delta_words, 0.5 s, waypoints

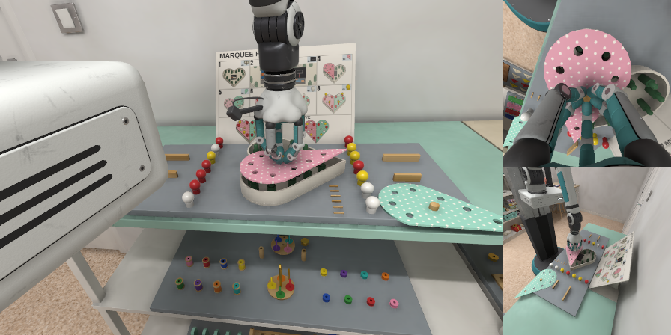R 44 284 512, 0 100 0, 51 0 86, 11, tips 0 -13 146, 12 -4 146, 8 11 146, -8 11 146, -13 -4 146. Base. Camera 1179, -4 52 85, 100 8 0

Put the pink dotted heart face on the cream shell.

R left 2 down 19 near 1 tipnear 1 cw 1 tipleft 1 close 11t500508496i490503494m494491494r505492495l511503494 B500500500
